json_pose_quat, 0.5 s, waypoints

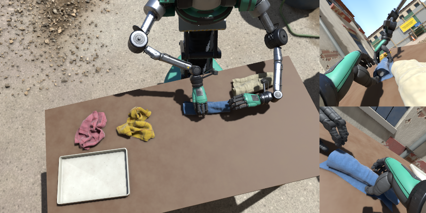R 552 -17 824, 24 13 -96, 96 8 25, 62, tips 15 9 124, 21 85 125, 4 86 125, -13 86 122, -27 88 109. L 546 137 851, 11 -77 -63, -10 62 -78, 40, tips 15 -20 124, 21 -74 125, 4 -74 125, -13 -75 122, -28 -77 109. Base. Camera 1152 -166 2154, -42 -7 -91, 0 100 -7
{"right": {"position": [0.552, -0.017, 0.824], "rotation": [0.043, 0.664, 0.735, 0.131], "gripper": 0.062, "thumb": [0.015, 0.009, 0.124], "index": [0.021, 0.085, 0.125], "middle": [0.004, 0.086, 0.125], "ring": [-0.013, 0.086, 0.122], "little": [-0.027, 0.088, 0.109]}, "left": {"position": [0.546, 0.137, 0.851], "rotation": [0.031, -0.069, 0.899, -0.431], "gripper": 0.040, "thumb": [0.015, -0.020, 0.124], "index": [0.021, -0.074, 0.125], "middle": [0.004, -0.074, 0.125], "ring": [-0.013, -0.075, 0.122], "little": [-0.028, -0.077, 0.109]}, "base": [0.000, 0.000, 0.000]}

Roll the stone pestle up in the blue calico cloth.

{"right": {"position": [0.552, -0.017, 0.821], "rotation": [0.045, 0.664, 0.735, 0.132], "gripper": 0.063, "thumb": [0.016, 0.008, 0.125]}, "left": {"position": [0.546, 0.131, 0.849], "thumb": [0.015, -0.019, 0.124], "index": [0.021, -0.073, 0.125]}}
